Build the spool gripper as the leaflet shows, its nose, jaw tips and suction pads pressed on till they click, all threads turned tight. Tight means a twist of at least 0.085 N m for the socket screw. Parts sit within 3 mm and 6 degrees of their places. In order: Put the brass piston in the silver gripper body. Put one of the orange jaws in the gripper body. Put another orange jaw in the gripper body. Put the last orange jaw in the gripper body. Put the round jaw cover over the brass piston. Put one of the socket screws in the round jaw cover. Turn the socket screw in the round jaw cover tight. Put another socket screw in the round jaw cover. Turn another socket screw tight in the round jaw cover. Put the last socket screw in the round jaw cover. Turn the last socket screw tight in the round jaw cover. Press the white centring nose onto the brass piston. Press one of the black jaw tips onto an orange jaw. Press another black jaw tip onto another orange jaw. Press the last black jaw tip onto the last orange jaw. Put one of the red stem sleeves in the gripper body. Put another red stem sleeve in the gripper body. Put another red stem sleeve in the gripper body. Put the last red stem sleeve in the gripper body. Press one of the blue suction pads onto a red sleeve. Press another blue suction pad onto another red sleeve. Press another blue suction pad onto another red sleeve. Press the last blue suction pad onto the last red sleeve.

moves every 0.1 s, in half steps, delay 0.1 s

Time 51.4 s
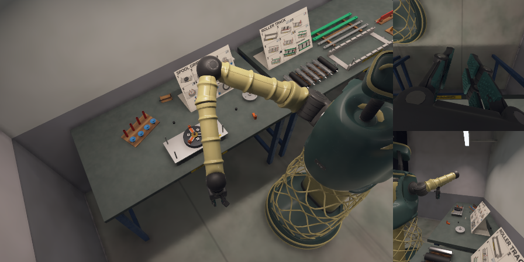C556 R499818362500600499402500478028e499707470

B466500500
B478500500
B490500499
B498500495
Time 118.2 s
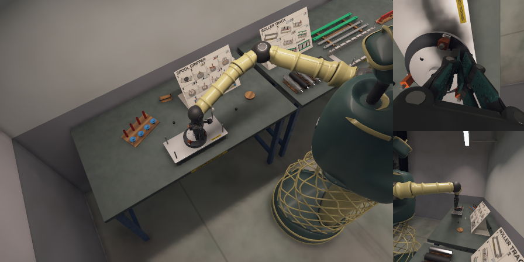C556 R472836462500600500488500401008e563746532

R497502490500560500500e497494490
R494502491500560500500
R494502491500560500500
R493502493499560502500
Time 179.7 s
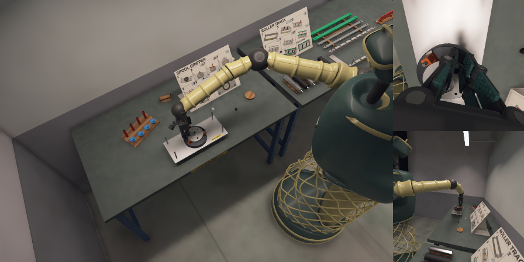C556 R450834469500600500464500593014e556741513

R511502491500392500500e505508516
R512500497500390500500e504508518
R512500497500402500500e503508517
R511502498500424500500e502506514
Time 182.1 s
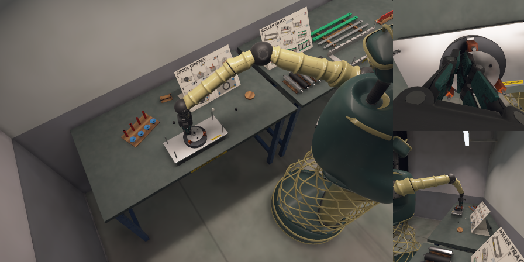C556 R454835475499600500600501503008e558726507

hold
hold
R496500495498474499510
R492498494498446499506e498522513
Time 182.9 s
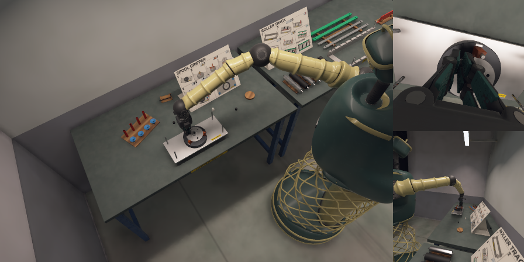C556 R452835474500600501586499551008e557732510

R492500487499394502500e496524509
R494500488500394500500e497526508
R496500485500392500500e497526508
R499502484500392500500e498520506
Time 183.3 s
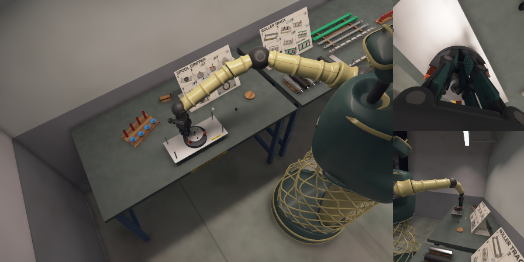C556 R450834471500600500513500599014e556739512

R503500485500392500500e501514508
R507498487500392500500e500512510
R509500487501392498500e502514511
R511502491501392498500e502514514
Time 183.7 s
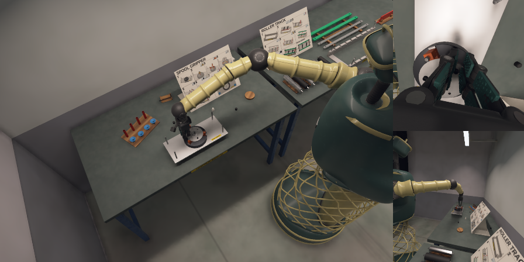C556 R451834468500600500436500577014e556743513

R512502494498392499500e506510519
R512500497498404499500e504510518
R513500499500426500486e502504514
R506502499500470500500e501502506
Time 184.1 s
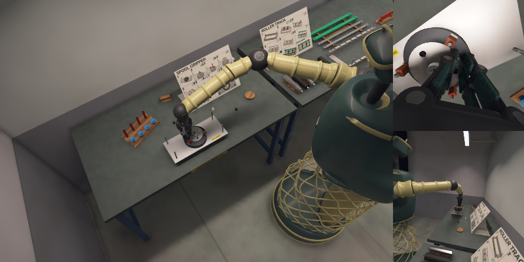C556 R453835467500600500401500514013e557744517

R497500500500520500500
R492500501500564500500
R490500503500592500500
R491500506502604501500
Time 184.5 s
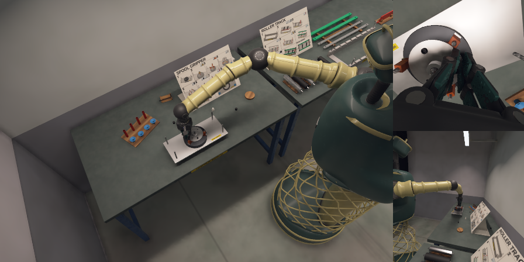C556 R452835467501600499407501536008e557742515

R491500509502608501500
R493500510502610501500e498488486
R497500510500610500500e497490490
R499500512500608500500e501482491
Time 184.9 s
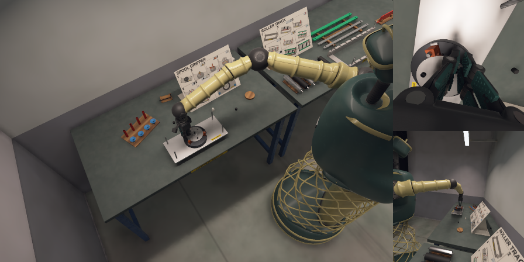C556 R450835469500600500462500592008e556739512

R502500511500608500500e501480491
R505500511502608501500e503474490
R507500507502608501500e503474490
R510500507500608500500e503472490
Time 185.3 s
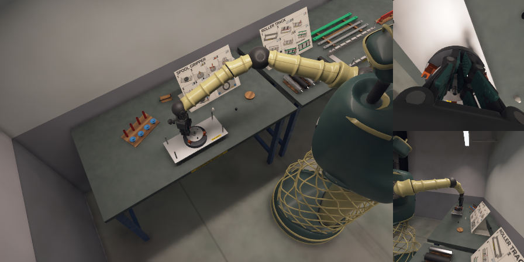C556 R450835472499600500541501591008e557734510

R511500505500610500500e502472487
R512500504500610500500e503468482
R512500501500598500500e503472482
R510500497500580500500
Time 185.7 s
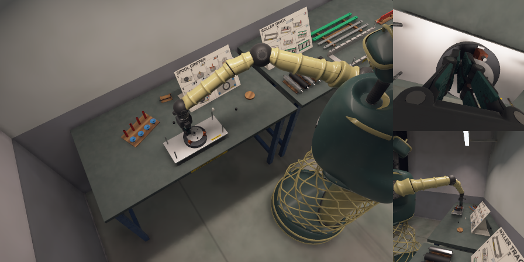C556 R453835474499600500594501533008e558728507

R505500496500544500510
R498500496500492500506
R492500494498446499500e497526518
R487498498500416500500e496538526
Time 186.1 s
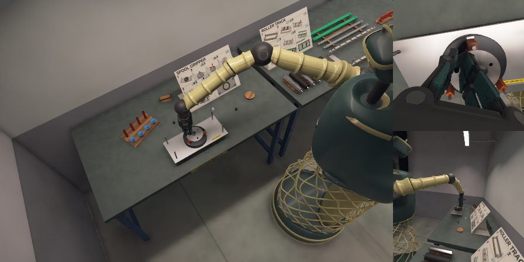C556 R453835474499600500598500518014e558728507

R488500499500400500500e496536522
R487500493500396500500e495532511
R489500487501396498500e496530505
R493500485501396498500e499526504
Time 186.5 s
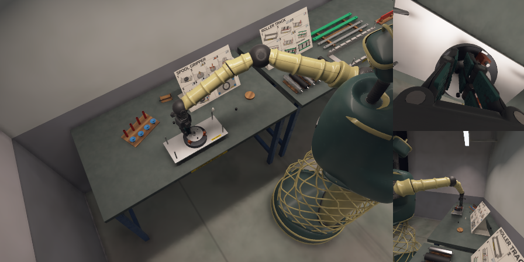C556 R450835473500600500561500579014e557736510

R495500486500392500500e498524506
R498500486499392502500e497518508
R503500485500392500500e500516510
R505500486500392500500e500516510
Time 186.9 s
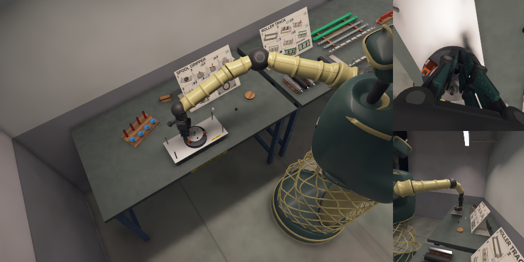C556 R450835470500600500485500599014e556740512

R507500487500392500500e501516513
R509500487500392500500e502512514
R513502492501392498500e502512514
R514502495501394498500e504510515
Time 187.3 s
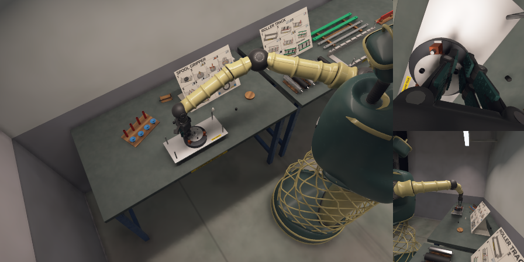C556 R451835467500600500418500557014e557743514

R511500498500412500500e504508518
R508500499500440500486
R503500500500488500500
R496500499500538500500
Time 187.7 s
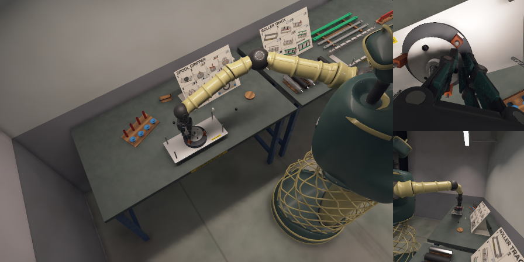C556 R453835467500600500400500506014e557744517

R490500503500578500500
R489500505499598502500
R490500507499606502500
R491500509500610500500
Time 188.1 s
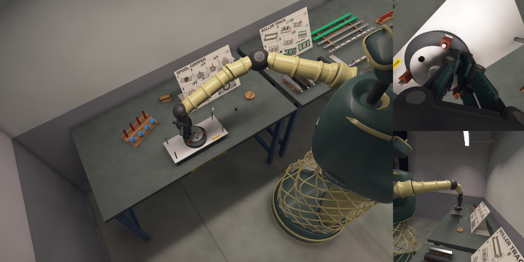C556 R451835468500600499420501560008e556741513

R495500511502608501500e496484485
R497500510502608501500e499486492
R500500510500610500500e498484489
R503500510500610500500e501478488
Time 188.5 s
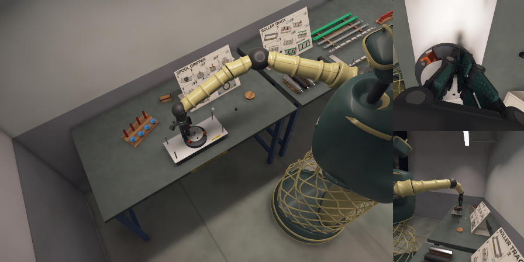C556 R450835470500600499479501598008e556738511

R506500509500608500500e503474490
R509500509500608500500e499474487
R511500505501608498500e502476487
R512500504501608498500
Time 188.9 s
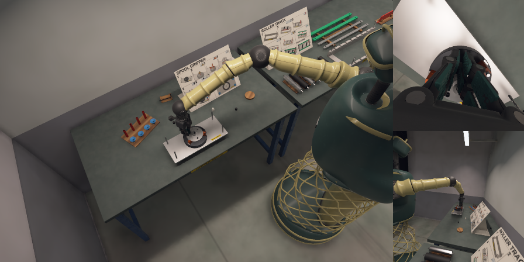C556 R451835473499600499557501582008e557733509

R512500501500606500500
R511500498500592500500
R508500496500570500510e502482487
R502500494500522500505
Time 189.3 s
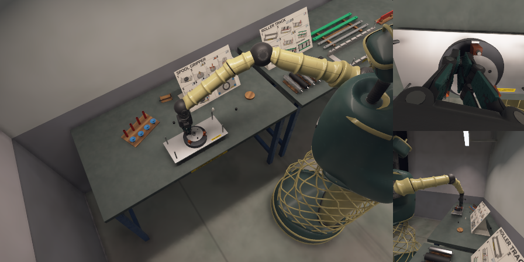C556 R453835475499600500599501514009e558726505

R494500498500472500500
R491498499498432499500e499540536
R487498498501408498500e497558542
R487500498500398500500e496546526
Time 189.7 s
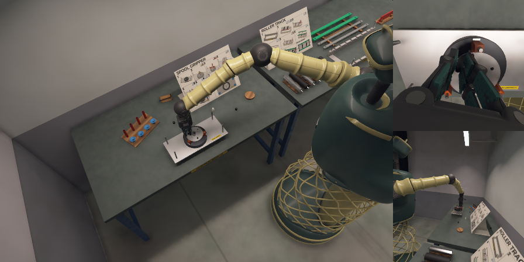C556 R452835473500600500595500532014e557729508

R489500492500396500500e493534510
R492500487500396500500e497528508
R496500485500396500500e493526503
R496500485500396500500e494522501
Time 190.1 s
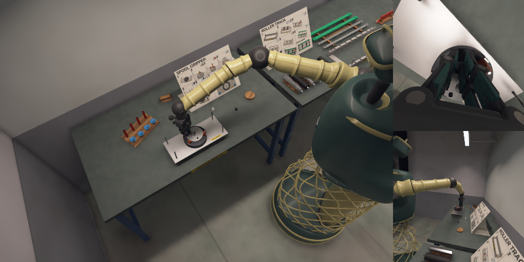C556 R450835472500600500537500593013e556739512

R499500484500394500500e496518502
R502500484500392500500e498518506
R505500486500392500500e499518509
R508502489500392500500e502512511
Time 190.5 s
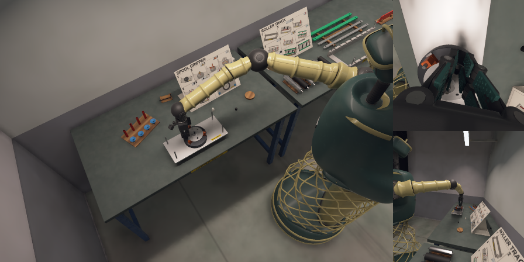C556 R450835469500600500459500591013e556743513

R511500491500392500500e501508513
R513500492500392500500e503510517
R514500495500400500500e503508517
R513502499501418498500e504510515
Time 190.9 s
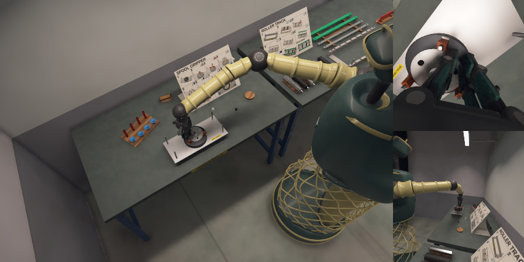C556 R452835467500600500406500533013e557745516

R507500500501444498500
R503502500500472500500
R501500498
hold
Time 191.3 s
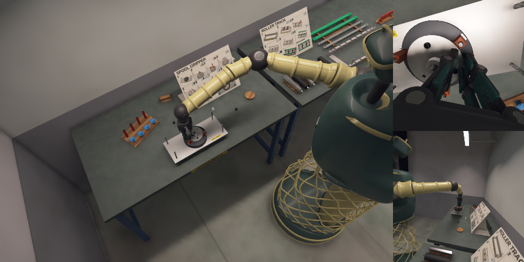C556 R453835467500600500400500499013e557746518

hold
R498498503500526500486
R496500505500554500500
R492500504500580500500
